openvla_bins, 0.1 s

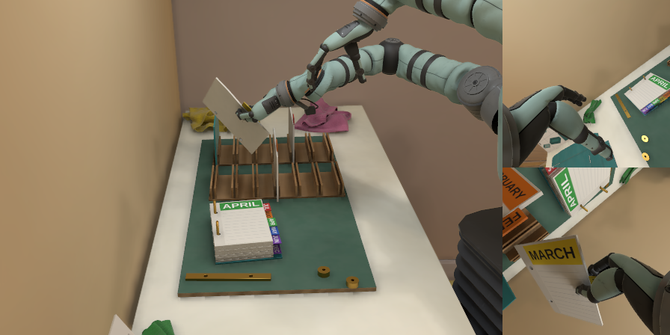R -21 -139 1536, -65 -4 76, -63 59 -50, 0, tips 13 33 104, 20 43 105, 6 44 105. L 159 -161 1132, 3 90 44, 97 -13 19, 81, tips 13 10 103, 18 -89 104, 3 -90 105. Base. Camera 800, -3 -90 -44

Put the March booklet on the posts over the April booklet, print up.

130 133 122 138 118 124 0 128 128 128 128 128 128 128 128 128 128 128 128 128 128 128 255 128 128 128 128 128 128 128 128 128 128 128 128
